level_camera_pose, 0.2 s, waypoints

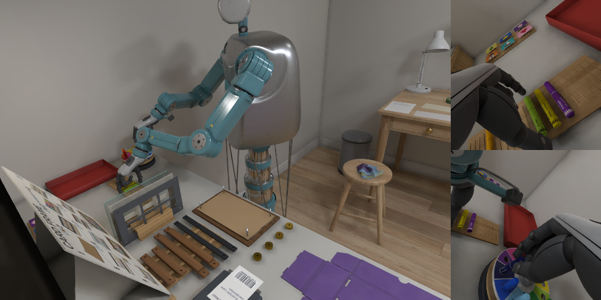R -417 557 1194, -19 97 -11, -91 -22 -36, 3, tips 15 37 124, 25 56 126, 7 54 125. L -442 653 1006, -9 99 8, 66 0 75, 54, tips 15 0 124, 15 -94 125, 7 -43 74. Base. Camera 1496, -3 46 89, 100 8 0
R396639549481597489409478464003t500500500i500500500m500500500 L389663502491599508566500575054t500500500i500500500m500500500 B500500500

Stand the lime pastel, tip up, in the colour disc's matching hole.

R394639548495600494407494463000t502508498i498494498m500498499 L389664502491599509566500575054t500499500
